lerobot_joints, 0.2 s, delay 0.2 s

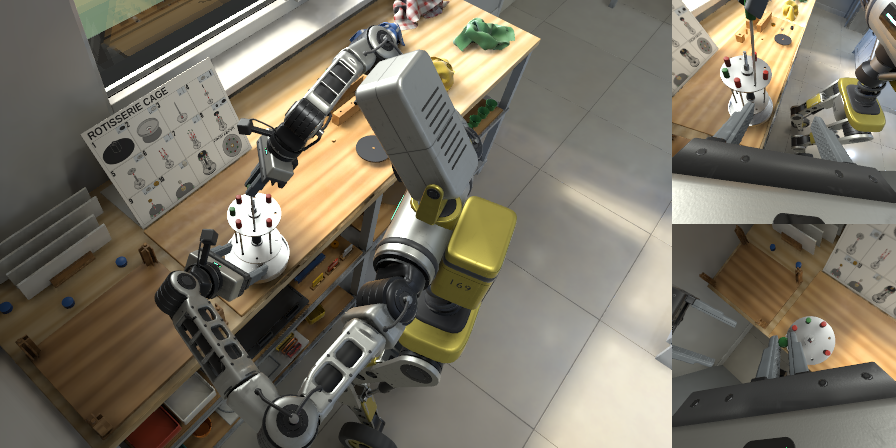R joints 125 8 -88 95 -80 74 -124, 404 108 377, 42 30 -86, 58 -82 -1, 12. L joints 129 81 -119 108 151 -79 107, 352 237 312, -10 -81 -57, -99 13 0, 80. Torso joints 406. Base. Camera -8 722 1276, 19 -55 -81, -91 -42 7
{"right_j1.pos": 124.7, "right_j2.pos": 7.6, "right_j3.pos": -88.3, "right_j4.pos": 94.9, "right_j5.pos": -80.5, "right_j6.pos": 74.4, "right_j7.pos": -123.5, "right_grip.pos": 11, "left_j1.pos": 128.8, "left_j2.pos": 80.6, "left_j3.pos": -119.0, "left_j4.pos": 107.5, "left_j5.pos": 150.7, "left_j6.pos": -79.0, "left_j7.pos": 106.7, "left_grip.pos": 73, "t1.pos": 406.0, "forward.pos": 0.0, "left.pos": 0.0, "turn_left.pos": 0.0}

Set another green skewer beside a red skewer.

{"right_j1.pos": 123.9, "right_j2.pos": 7.8, "right_j3.pos": -89.1, "right_j4.pos": 96.3, "right_j5.pos": -81.6, "right_j6.pos": 73.4, "right_j7.pos": -122.4, "right_grip.pos": 0, "left_j1.pos": 128.8, "left_j2.pos": 80.6, "left_j3.pos": -119.0, "left_j4.pos": 107.6, "left_j5.pos": 150.7, "left_j6.pos": -79.0, "left_j7.pos": 106.8, "left_grip.pos": 73, "t1.pos": 406.0, "forward.pos": 0.0, "left.pos": 0.0, "turn_left.pos": 0.0}
